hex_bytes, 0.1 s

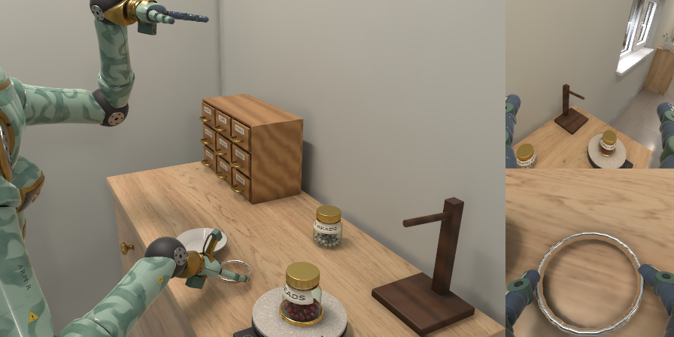R -42 505 772, 57 55 62, 74 0 -68, 62, tips 0 -37 97, 0 36 97. L -110 59 842, 88 12 -46, -46 -4 -89, 83, tips 0 50 96, 0 -49 97. Camera 520, 0 36 93, 100 0 0

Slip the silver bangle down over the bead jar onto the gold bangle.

8A782078F7C47FE8286ED800800800800800800800800800800800800000800800800800800800
